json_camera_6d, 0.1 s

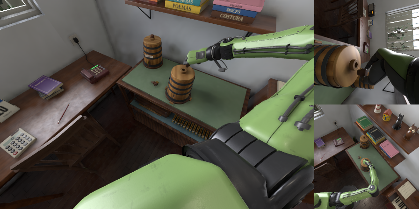R 185 -249 645, -10 -20 97, -99 10 -8, 14, tips 16 25 125, 16 64 126, 7 45 63, -10 43 56. Base. Camera 1485, 0 -54 -84
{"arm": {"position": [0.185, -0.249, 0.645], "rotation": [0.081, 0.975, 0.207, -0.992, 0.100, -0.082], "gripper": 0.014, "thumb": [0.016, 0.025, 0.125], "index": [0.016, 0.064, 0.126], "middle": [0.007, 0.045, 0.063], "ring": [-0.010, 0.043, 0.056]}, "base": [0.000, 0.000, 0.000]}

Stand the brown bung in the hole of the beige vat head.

{"arm": {"position": [0.171, -0.238, 0.641], "rotation": [0.126, 0.971, 0.204, -0.984, 0.149, -0.101], "gripper": 0.000, "thumb": [0.017, 0.042, 0.120], "index": [0.018, 0.048, 0.120], "middle": [0.007, 0.044, 0.063], "ring": [-0.010, 0.043, 0.056]}, "base": [0.000, 0.000, 0.000]}
